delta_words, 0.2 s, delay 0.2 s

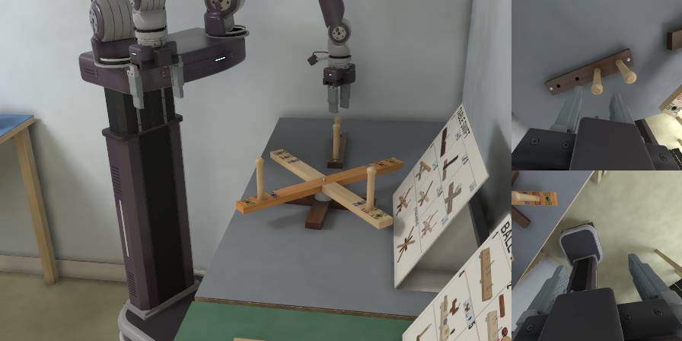R -234 402 1307, 0 100 0, -76 0 -65, 94. L 226 577 1717, 0 100 0, -69 0 -72, 44. Base. Camera 739, -2 41 91, 100 4 0

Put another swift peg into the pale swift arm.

R right 0 L left 1 down 19 away 2 B500500500
